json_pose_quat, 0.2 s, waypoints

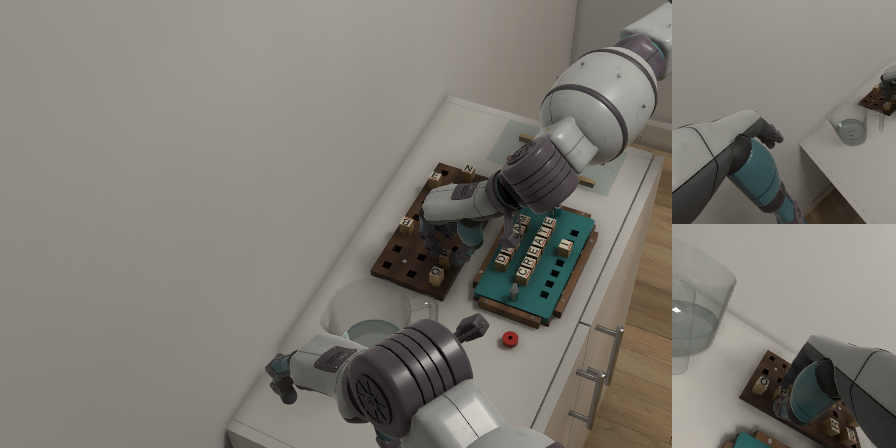R 707 143 49, 7 2 -100, 98 20 8, 5, tips 21 40 153, 24 75 155, 9 54 93. L 537 570 308, 0 1 -100, -100 0 0, 119, tips 22 14 152, 30 -130 154, 6 -130 154. Camera 138 923 1242, 48 -45 -75, -76 -64 -9
{"right": {"position": [0.707, 0.143, 0.049], "rotation": [0.022, 0.633, 0.773, 0.032], "gripper": 0.005, "thumb": [0.021, 0.040, 0.153], "index": [0.024, 0.075, 0.155], "middle": [0.009, 0.054, 0.093]}, "left": {"position": [0.537, 0.570, 0.308], "rotation": [0.003, -0.707, 0.708, 0.003], "gripper": 0.119, "thumb": [0.022, 0.014, 0.152], "index": [0.030, -0.130, 0.154], "middle": [0.006, -0.130, 0.154]}}

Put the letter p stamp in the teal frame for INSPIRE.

{"right": {"position": [0.706, 0.142, 0.071], "gripper": 0.000, "thumb": [0.022, 0.046, 0.151], "index": [0.025, 0.070, 0.153], "middle": [0.009, 0.054, 0.090]}}
